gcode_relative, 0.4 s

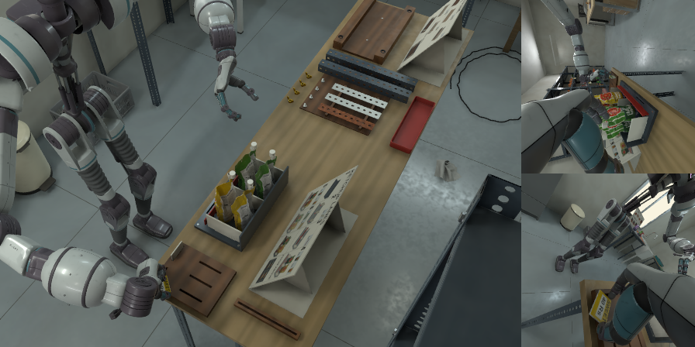R 612 -393 18, 22 26 -94, -74 68 2, 32, tips 21 24 153, 21 100 155, 9 54 86. L 535 234 204, 82 -6 -58, 8 100 0, 89, tips 21 -3 153, 30 -113 154, 6 -113 154. Base. Camera 1216 -812 1499, -30 51 -81, 87 50 -1

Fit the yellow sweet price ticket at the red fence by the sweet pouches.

T1 G91 G1 X0.4 Y-0.9 Z0.9 A0.5 B0.5 C0.0 S27.9
T1 M100 (thumb) 0.8 2.4 0.0
T1 M100 (index) 0.4 -2.0 0.2
T2 G91 G1 X0.0 Y0.0 Z0.0 A0.0 B0.0 C0.0 S89.4
